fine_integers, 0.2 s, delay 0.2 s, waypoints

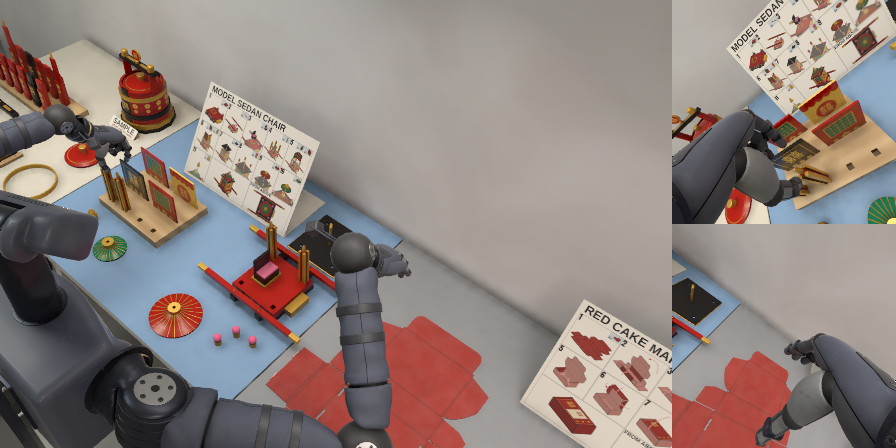R 540 -300 372, 0 0 -100, 100 0 0, 96, tips 15 -12 123, 21 106 124, 4 106 125, -13 107 122, -28 104 102. L 509 525 208, 0 0 -100, -100 2 0, 28, tips 15 -17 124, 15 -76 125, 7 -44 74, -10 -40 66, -21 -40 59. Camera -124 -687 1353, 55 41 -73, 64 -77 6
53996,-29954,37214,-22216,-22206,8,9600,1495,-1203,12307,2111,10564,12424,395,10632,12533,-1254,10667,12163,-2815,10435,10223,50909,52522,20802,-22028,22377,23,2760,1530,-1748,12417,1511,-7634,12543,651,-4381,7437,-992,-4046,6578,-2120,-3957,5893

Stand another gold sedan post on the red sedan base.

54018,-29907,37232,-22202,-22222,19,9600,1492,-1200,12307,2113,10562,12425,393,10631,12533,-1256,10666,12164,-2816,10434,10224,50566,53565,19859,-22148,22278,-29,2745,1493,-1750,12488,1467,-7664,12581,652,-4383,7449,-994,-4045,6585,-2093,-3961,5902
